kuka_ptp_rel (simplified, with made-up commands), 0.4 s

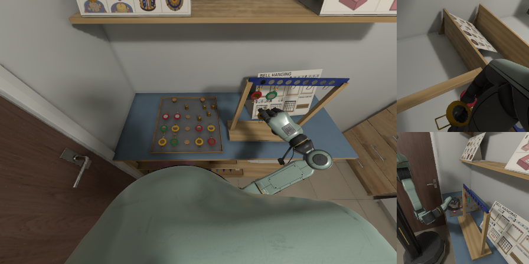R joints 85 21 102 96 -92 -89, 378 -447 1066, 88 -18 -44, 47 53 71, 28, tips 19 23 148, 19 86 150, 8 54 76, -14 51 68. Torso joints 583. Base. Camera 96 -23 1550, 51 -18 -84, -33 -94 0

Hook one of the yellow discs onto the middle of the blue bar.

PTP_REL {A1 0.27, A2 9.34, A3 -18.40, A4 11.40, A5 3.31, A6 -15.65}
GRIP(12.4)
